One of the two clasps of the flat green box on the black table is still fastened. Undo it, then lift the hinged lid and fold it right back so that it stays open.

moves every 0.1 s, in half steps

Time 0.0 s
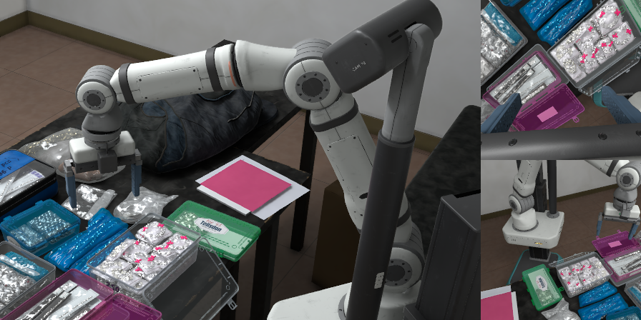C533 R448724541501600500592500540110e538647532

R500500500500500500460
R519504510500508500460
R546510528497520501460
R573516546497530501460
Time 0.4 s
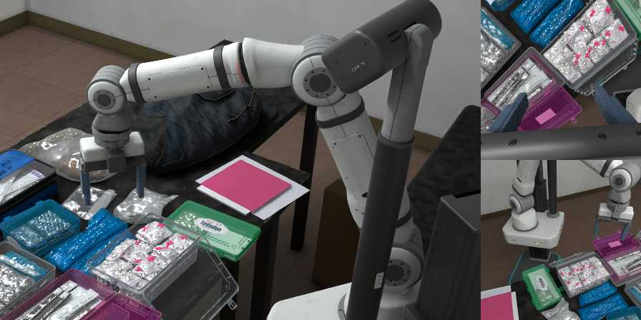C533 R454725545500600499595500531087e542645533

R585522553496532499460
R589528554496532499460
R591530555497532501460
R589532554497532501466
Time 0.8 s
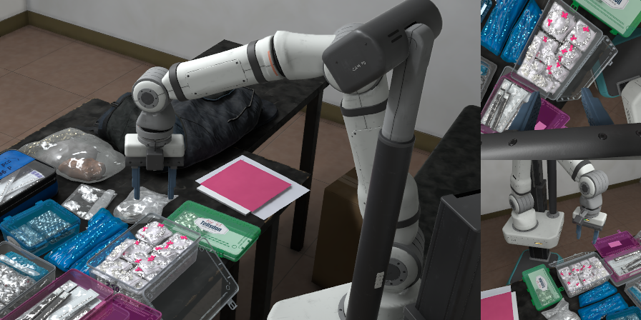C533 R473731556499600496600501509051e555640535

R587536553497532501500
R585544553496532499500
R583548552496532499500
R578556549497532498500
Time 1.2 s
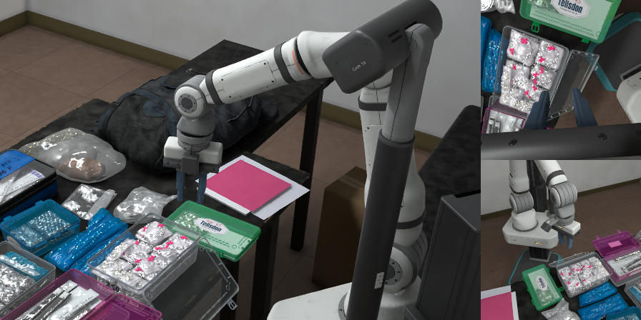C533 R488739565498600493599502488030e565638536

R576564545498532499500
R567574539498532499500
R556584535497532501500
R540588526497532501500
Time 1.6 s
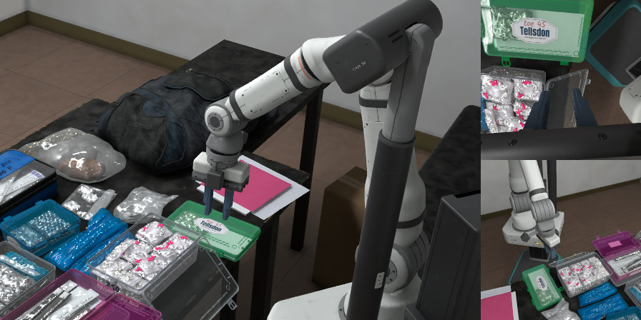C533 R503756574496600492593501463030e566638539

R523584515497532501500
R510560507498524499500
R503528502498512499500
hold
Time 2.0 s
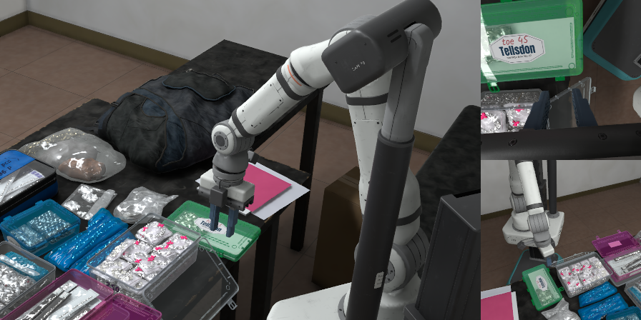C533 R505766575495599491587500451030e560640545

hold
R498506499
R494538494496500502500
R490568489495500504500
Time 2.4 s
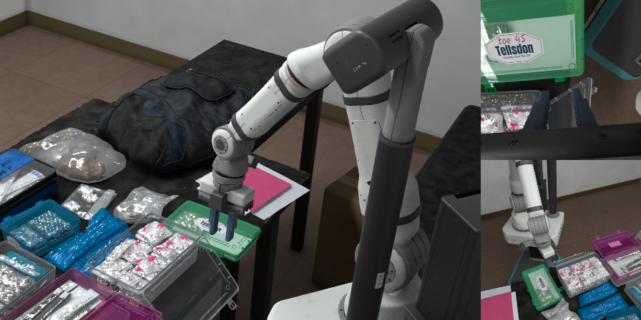C533 R505769575494599490587500451030e558641546

R492576490
R496562495504500498500
R503540502513500492500
R505522511519500489500
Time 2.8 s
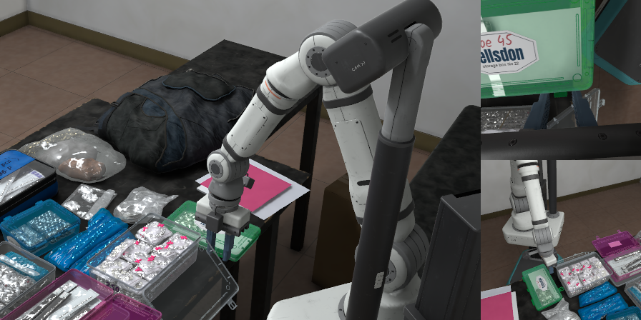C533 R504782574496600492587499451030e548645551

R504506508514500493500
R502502504
hold
R500500500500500500484
hold
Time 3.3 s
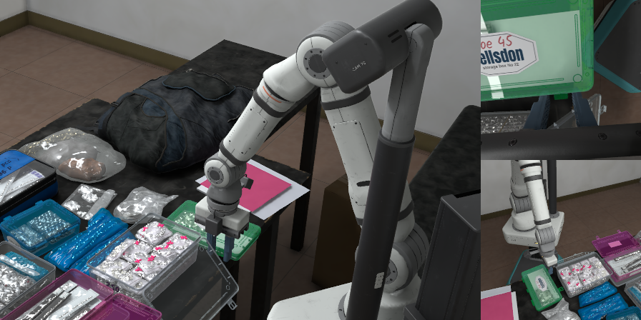C533 R504783575499600498587500451030e547646550

hold
hold
hold
hold
R500498500499500502497
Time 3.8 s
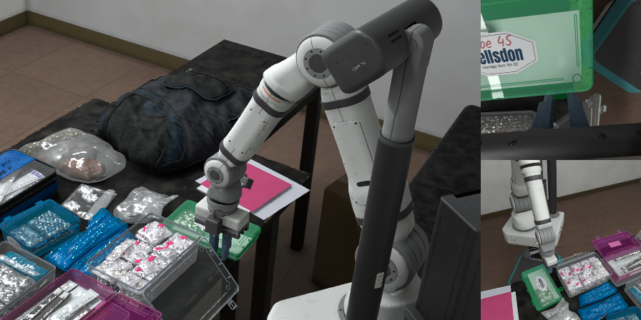C533 R504783575499600498587500451017e547646550

R503498502488500507500
R505496503474500514500
R506496506466500519500
R504496505465500520500
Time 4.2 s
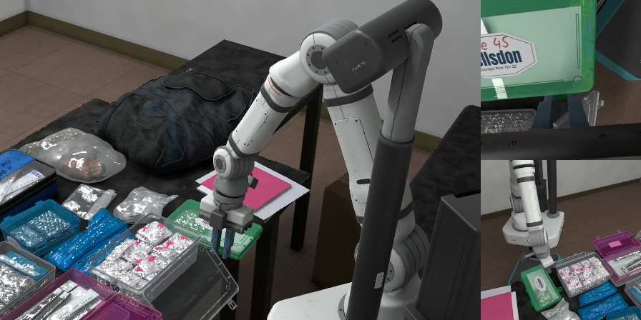C533 R505782575493599487587500451017e549646555

R504496505462500521500
R504494505462500521500
R504494505462500521500
R503494502462500521506
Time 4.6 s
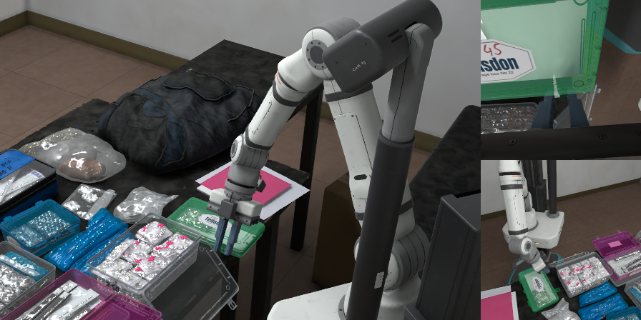C533 R505781576479591463587500451017e551649564

R503496502461500522500
R503494502461500522500
R503494502462500521500
R503494499461500520500
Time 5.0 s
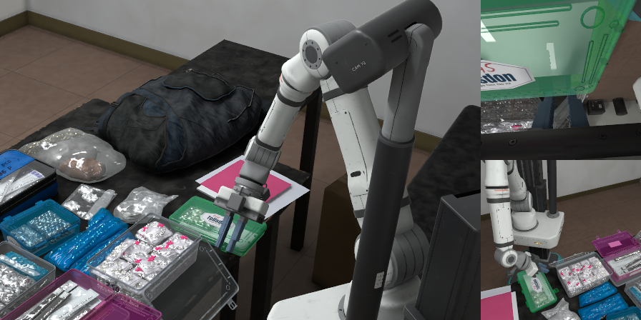C533 R506780577466572439587500451017e551655577

R503494499461500520500
R503494499462500521511
R501496498477500513500
R501500498489500505500
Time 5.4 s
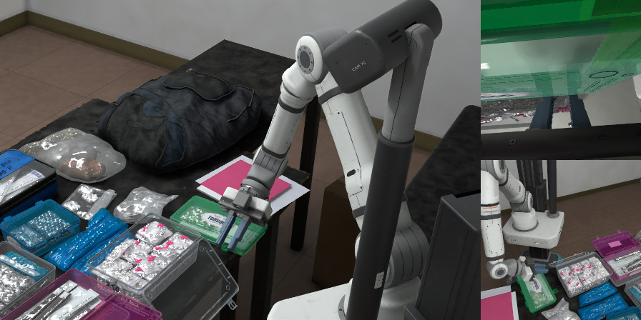C533 R506778577458552426587500451024e550664587

hold
R501500498500500500500
R502502501514500493500
R503504499527500484500
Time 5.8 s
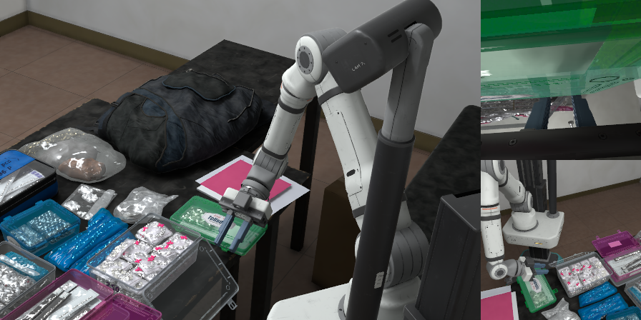C533 R506779577458554427587500451028e550663586

R501504498535500480500
R501504503536500481500
R501502503536500481500
R501502503536500481500
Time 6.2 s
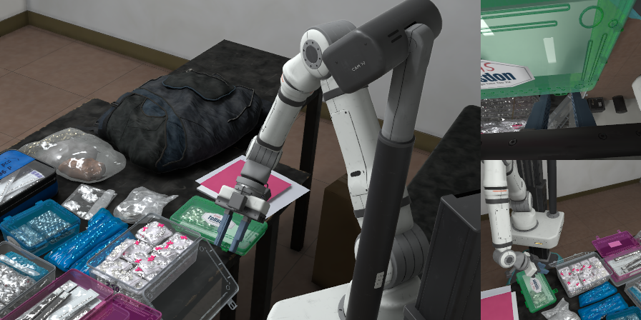C533 R506779577467575443587500451028e552654574

R501504503535500480500
R501504503535500480500
R501502503536500481500
R502502501538500479500
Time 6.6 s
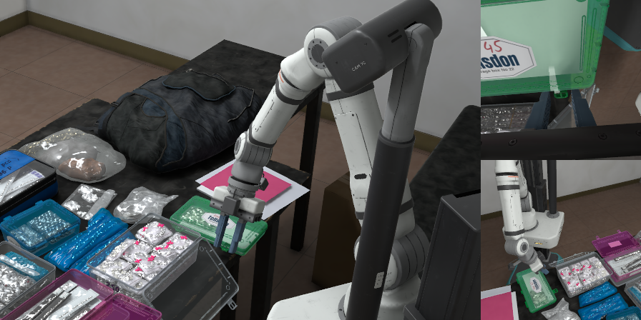C533 R507780578479591464587500451028e552648563

R502502501538500479500
R501502503535500480500
R501502503535500480500
R502504501535502480500
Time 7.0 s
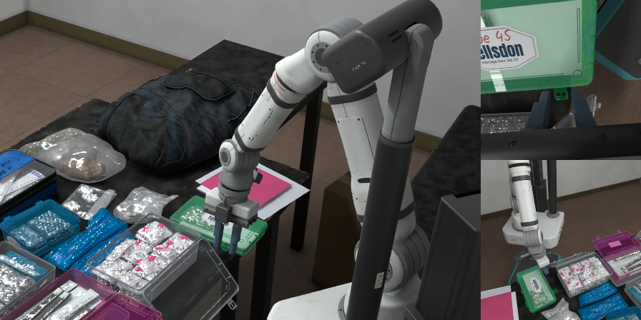C533 R507781578494599488587500451028e551645554

R502502501536500481500
R501502503536500481500
R501502503536500481500
R501502503534502481500
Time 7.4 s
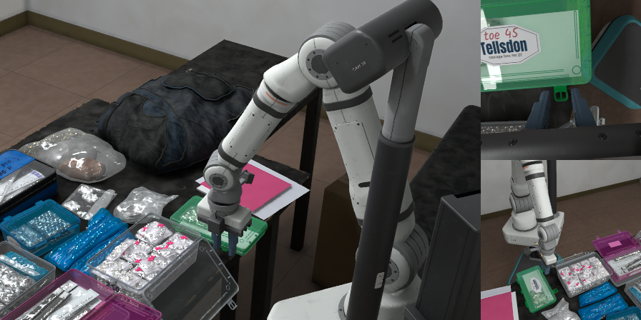C533 R507782578508599514587500451028e547645547

R501500503522502488500
hold
hold
hold
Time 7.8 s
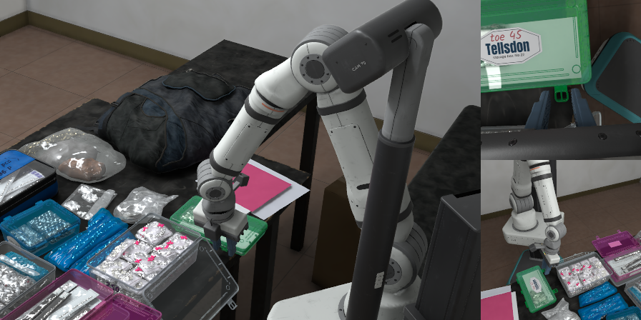C533 R507782579513596523587500451028e544646546

R500500500500500500497
R502498501500498500496
hold
R503500499500500500500
R501500498500502500497
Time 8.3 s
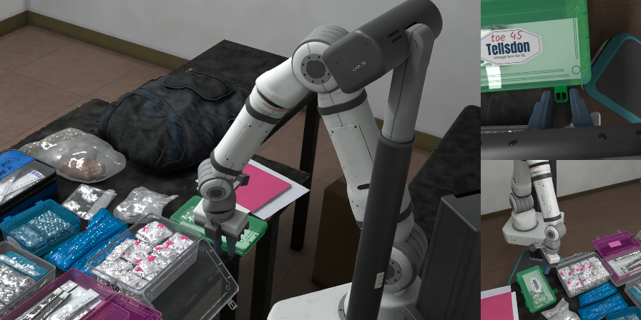C533 R508782579513596523587500451024e544646545

R500500500
R500500500500500500497
R500500500
R500500500500500500497
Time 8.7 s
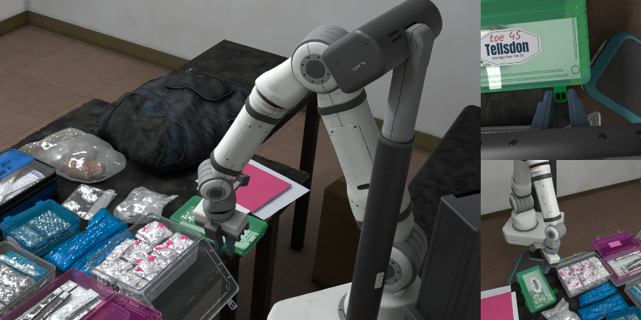C533 R508782579513596523587500451017e544646546

hold
hold
R500498500499500502496
R500490500492500504509
R500480500482500510500
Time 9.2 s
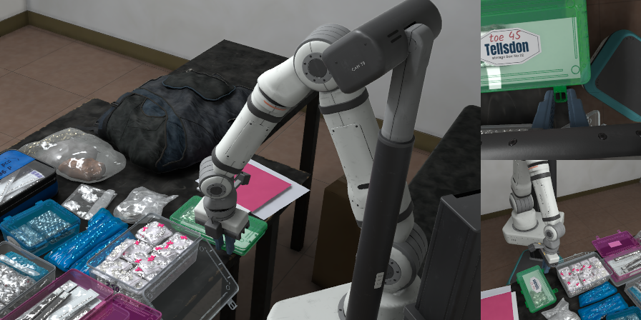C533 R508781579512597521587500451017e545645546

R503468502473500516500
R504460505467500517500
R506454509466500519509
R506450513465500520509
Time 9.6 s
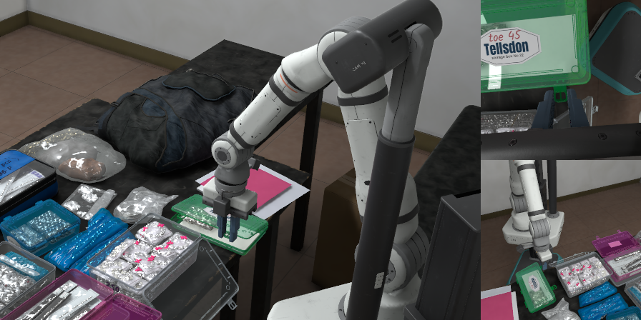C533 R508772580499600497587500451017e556642547

R509450515465500520500
R510450518464500519509
R512452522464500519500
R514454526465500520500
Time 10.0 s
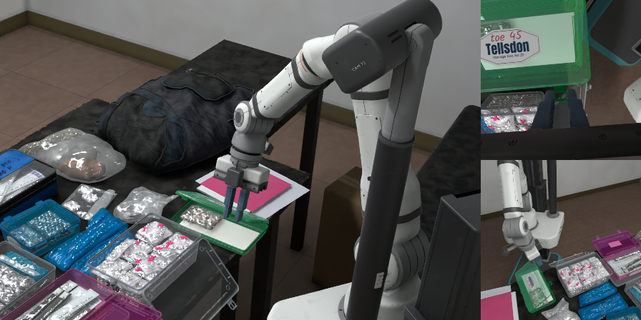C533 R511762584484595472587500451017e563641551

R516458530465500520500
R518462531465500520509
R520466535464500519500
R522470539464500519500
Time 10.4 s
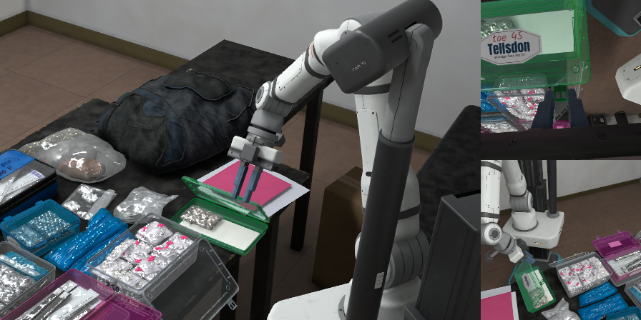C533 R514754589472583452587501451017e566643560

R524474540465500517500
R524478540465500517500
R524484537465500517500
R520488535465498517500
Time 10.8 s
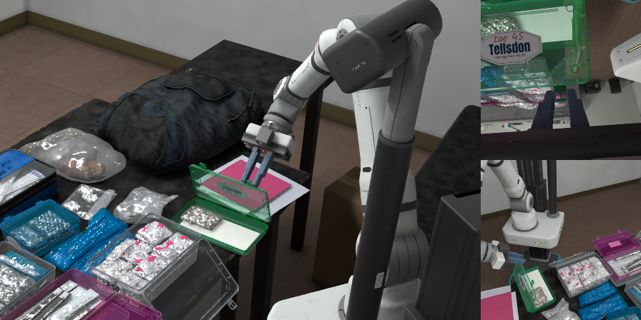C533 R519748598460560431587500451017e566649574

R518494531466500519500
R515496524469500518500
R510500514481500511500
hold
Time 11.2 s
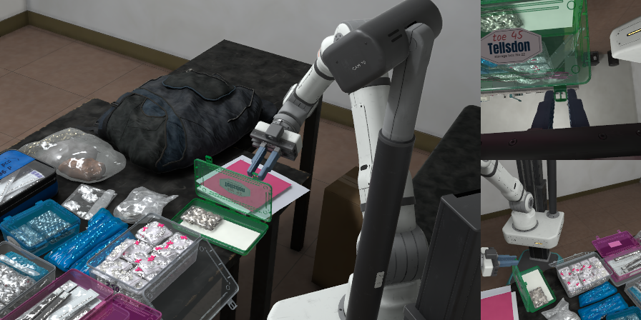C533 R521747603455543422587501450017e567657586

hold
hold
R502504501499498497490
R502504504499498497510
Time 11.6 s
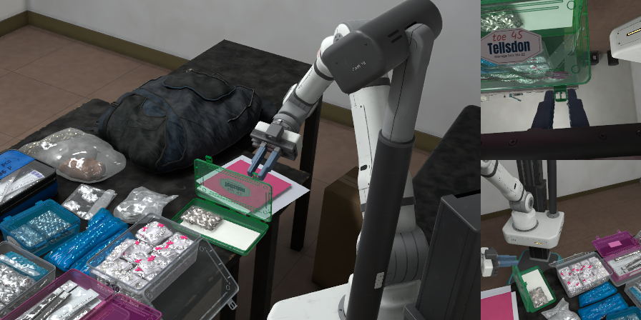C533 R521747603455542421587501451017e567657587

R503504502499500497509
hold
R499504497
R502500501504498498532
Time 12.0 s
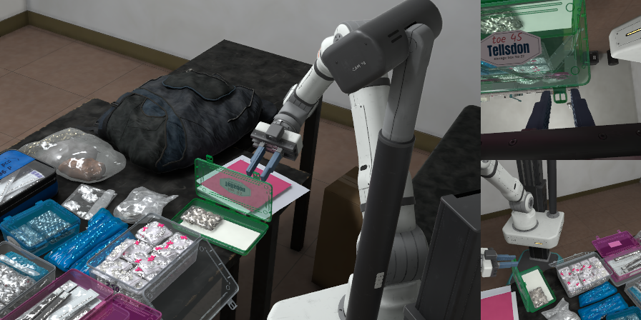C533 R522747604455542421587500451026e567657587

R516498508515498491500
R529494514530496491500
R524492511541478522500
R511496505545452558500
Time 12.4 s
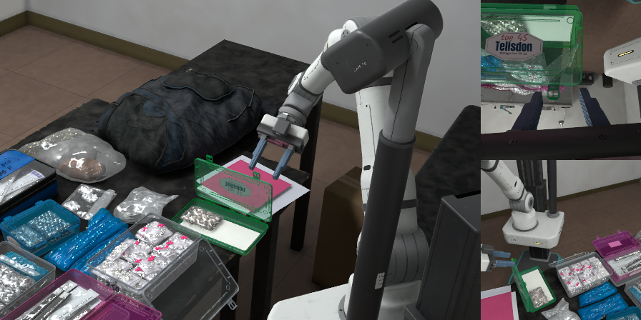C533 R526746606459556428591517462054e570653581

R502502501547436578500
R500500500547434586500
R499500497547434586500
R498502499547438578500
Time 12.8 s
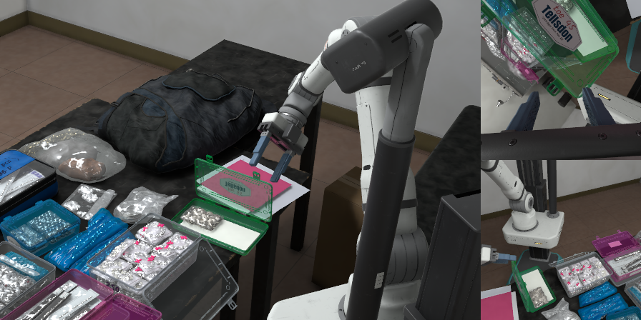C533 R526747606459556428569571516058e570653581

R497502493542456542500
R499504487538482504500
R497512483537496484500
R495524485538500479500
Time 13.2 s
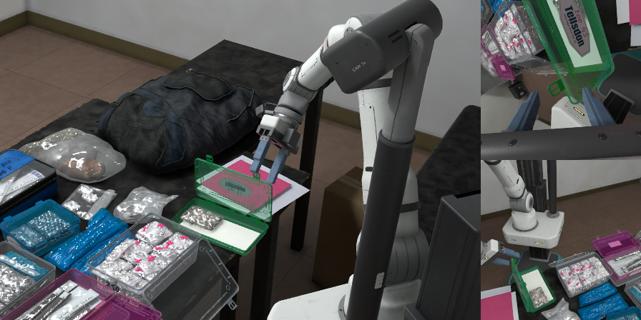C533 R526748604465570438560568542058e569648573

R495532489538500479500
R497532493535502480500
R506516509522500488500
R517502525
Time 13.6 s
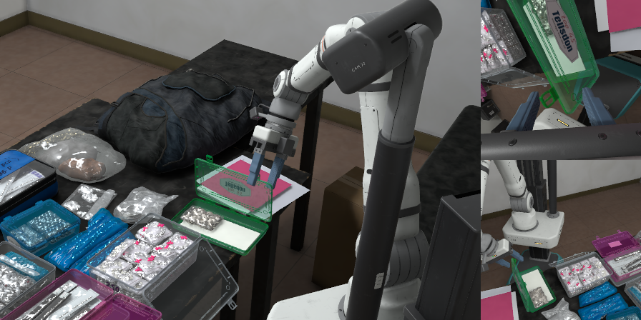C533 R526754603475586456568548556058e569644564

R527496542503496502500
R533500548504490505500
R535518545505480511500
R536538543507470514500
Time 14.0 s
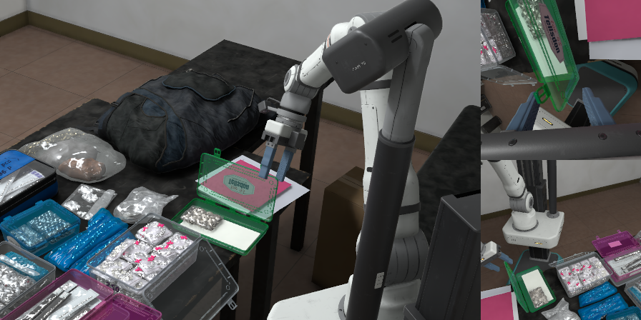C533 R532756612475586456559550563058e570646569

R536556543509466515500
R534566546509470515500
R529568540506482509500
R521564530
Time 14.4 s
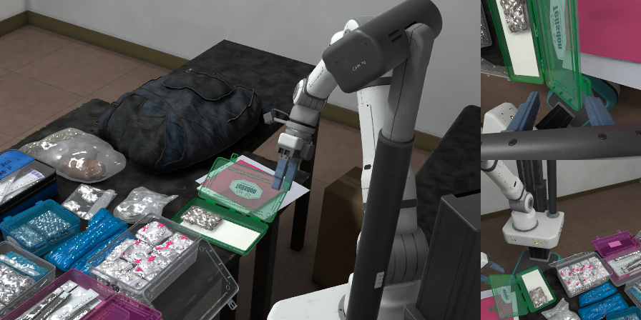C533 R539769621475586456543551575058e571653581

R513556520502498501500
R507550514
R505538511
R504526508
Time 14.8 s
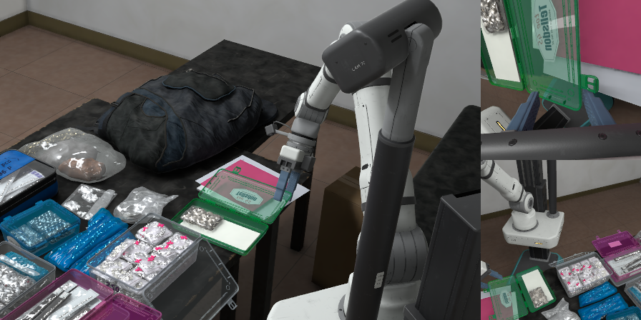C533 R540778624475586455542551575058e570658589

R504514508
R504508508
R506504509
R507498512
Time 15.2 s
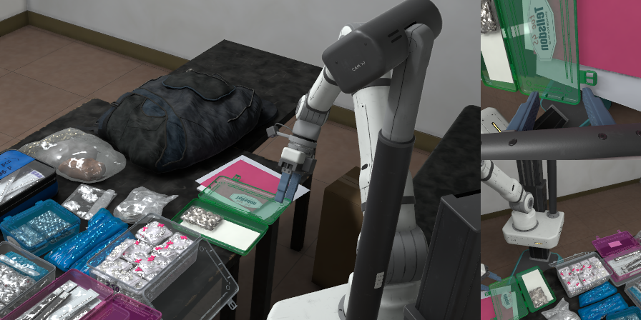C533 R542780626475586456542551575058e570660591

R510484518
R512466522
R514438526
R515414524
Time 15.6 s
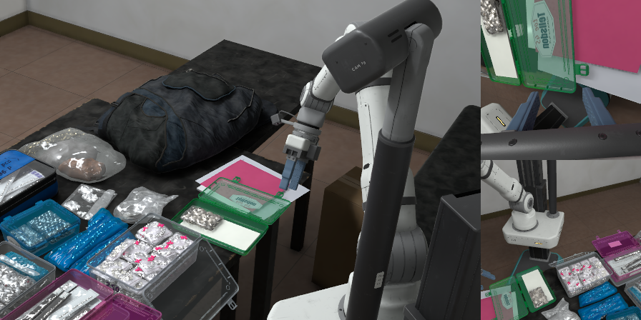C533 R544771631475586456542551575058e572659590

R511404519
R507412514
R504444508
hold
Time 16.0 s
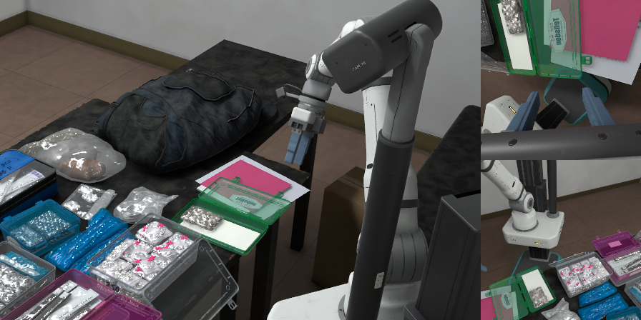C533 R546756633475586456542551575058e575653584

hold
hold
R498500499
hold
